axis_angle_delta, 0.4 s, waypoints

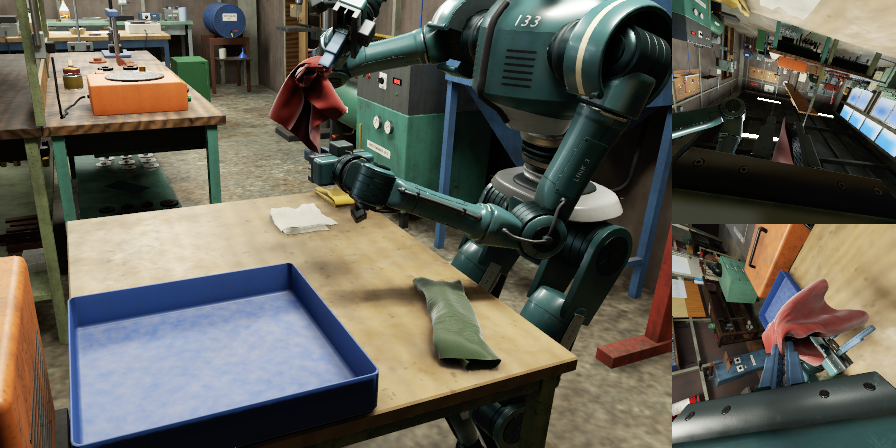R 453 -58 380, 64 41 -65, -30 -65 -70, 6. L 450 -103 207, 8 -100 0, 100 8 0, 24. Base. Camera 873 958 518, -37 -85 -37, -92 40 2

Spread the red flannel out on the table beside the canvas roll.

right position: 0.0 0.0 0.0; gripper: 0.5
left position: 0.0 0.0 0.0; rotation: -0.20 -0.59 -0.78 0.1; gripper: 1.4
base: 0.0 0.0 0.0
